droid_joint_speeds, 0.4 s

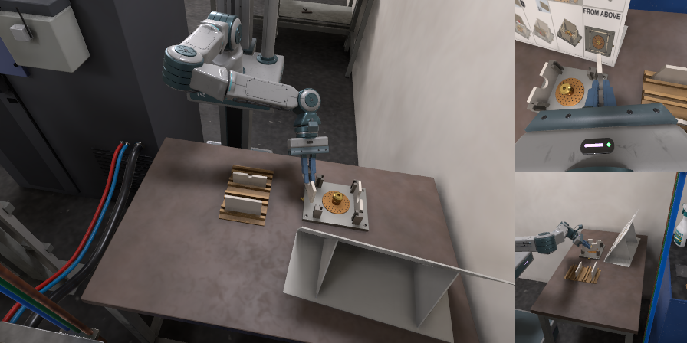R joints 8 78 78 116 47 -79 101, 532 370 934, 70 22 -68, 29 -96 0, 8. Torso joints 560. Base. Camera 1125 284 1624, -65 -7 -76, -17 98 5

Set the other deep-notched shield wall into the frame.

[-0.44, 0.10, 0.02, -0.39, 0.16, -0.51, 0.38, 1.00, 0.002, 0.000, 0.000, 0.000]
